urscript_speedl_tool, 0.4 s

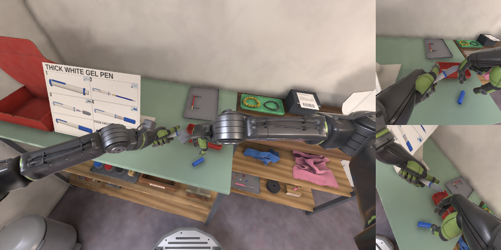R 42 477 305, -5 99 -10, -27 8 96, 28, tips 15 25 124, 24 68 125, 6 69 125, -10 41 66, -21 39 59. L -50 495 317, 62 76 -17, -11 -14 -98, 0, tips 54 -100 78, 23 -46 56, 6 -44 53, -12 -42 47, -29 -42 44. Base. Head 0 49. Camera 570, 0 76 66, 100 0 0

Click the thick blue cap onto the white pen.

speedl(in_tool([-0.009, -0.008, 0.056, -0.12, -0.25, -0.60]), a=5) # right
rq_move(181) # right
set_thumb([0.000, 0.000, 0.000]) # right
set_index([0.000, 0.000, 0.000]) # right
set_middle([0.000, 0.000, 0.000]) # right
set_ring([0.000, 0.000, 0.000]) # right
set_little([0.000, 0.000, 0.000]) # right
speedl(in_tool([0.000, 0.000, 0.000, 0.00, 0.00, 0.00]), a=5) # left
rq_move(255) # left
set_thumb([0.000, 0.000, 0.000]) # left
set_index([0.000, 0.000, 0.000]) # left
set_middle([0.000, 0.000, 0.000]) # left
set_ring([0.000, 0.000, 0.000]) # left
set_little([0.000, 0.000, 0.000]) # left
set_base([0.000, 0.000, 0.000])
set_head([0.00, 0.00])
